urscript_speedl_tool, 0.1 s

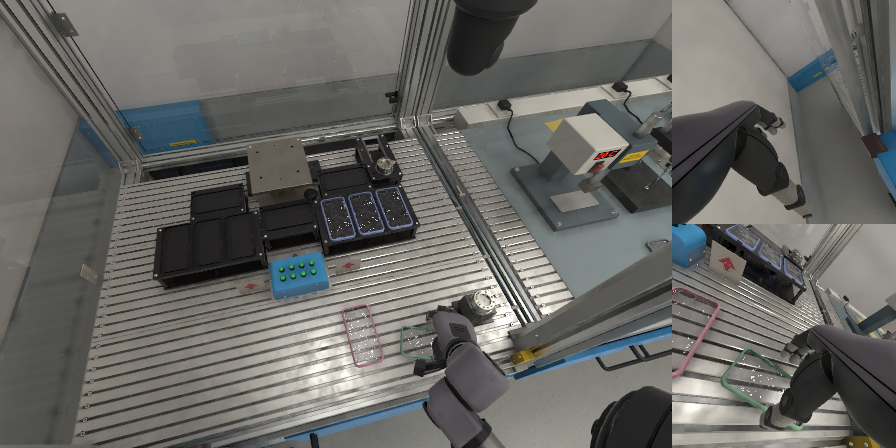R 221 745 192, 0 100 0, 13 0 99, 82, tips 15 -2 125, 25 95 126, 5 95 125, -15 96 122, -38 94 107. L -661 331 -165, -6 100 0, 49 3 -87, 96, tips 15 12 123, 26 -105 124, 5 -106 125, -16 -106 122, -40 -102 103. Base. Camera 1581, 0 83 56, 100 0 0

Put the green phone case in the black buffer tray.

speedl(in_tool([0.001, -0.004, 0.054, 0.00, 0.00, 0.00]), a=5) # right
rq_move(38) # right
set_thumb([0.000, 0.000, 0.000]) # right
set_index([0.000, 0.000, 0.000]) # right
set_middle([0.000, 0.000, 0.000]) # right
set_ring([0.000, 0.000, 0.000]) # right
set_little([0.000, 0.000, 0.000]) # right
speedl(in_tool([0.000, 0.000, 0.000, 0.00, 0.00, 0.00]), a=5) # left
rq_move(0) # left
set_thumb([0.000, 0.000, 0.000]) # left
set_index([0.000, 0.000, 0.000]) # left
set_middle([0.000, 0.000, 0.000]) # left
set_ring([0.000, 0.000, 0.000]) # left
set_little([0.000, 0.000, 0.000]) # left
set_base([0.000, 0.000, 0.00])
